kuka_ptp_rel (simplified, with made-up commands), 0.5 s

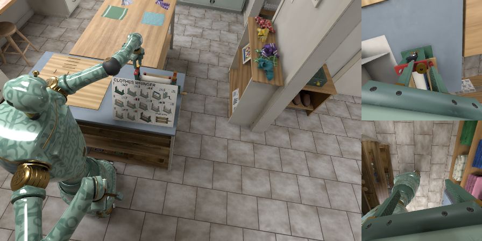R joints 123 76 -92 128 157 -132 102, 341 -332 273, 0 0 -100, 0 -100 0, 110. L joints 114 8 103 66 -82 -100 100, 475 576 206, -2 1 -100, 64 77 0, 40. Torso joints 337. Base. Camera 561 -538 1219, 14 53 -84, 99 -12 9

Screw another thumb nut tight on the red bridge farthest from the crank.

L: PTP_REL {A1 -0.42, A2 -0.26, A3 -0.57, A4 0.31, A5 0.82, A6 -0.20, A7 -11.40}
L: GRIP(0.0)
